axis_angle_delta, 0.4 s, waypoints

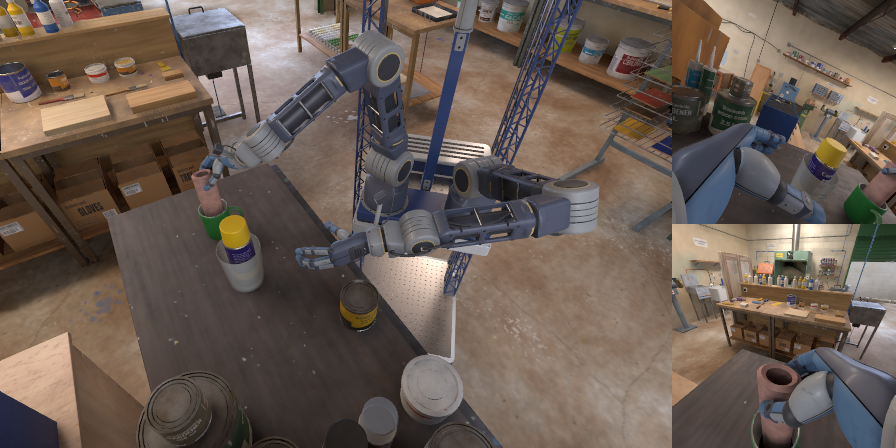R 514 -575 183, 53 -47 -71, -70 -71 -4, 32, tips 13 18 104, 17 61 105, 3 62 105, -10 60 102. L 654 -241 207, -34 -90 -28, -94 35 -1, 81, tips 13 11 103, 17 -86 105, 3 -90 105, -10 -90 103. Camera 1144 -75 803, -67 -16 -73, -24 97 0

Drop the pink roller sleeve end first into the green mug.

right position: -0.1 0.1 0.1; gripper: 3.0; thumb: 0.0 -0.1 0.0; index: 0.0 0.1 0.0; middle: 0.1 0.1 0.0; ring: 0.0 0.1 0.0
left position: 0.0 0.0 0.0; thumb: 0.0 0.0 0.0; index: 0.0 -0.4 -0.2; middle: 0.0 0.0 0.0; ring: 0.0 0.0 0.0
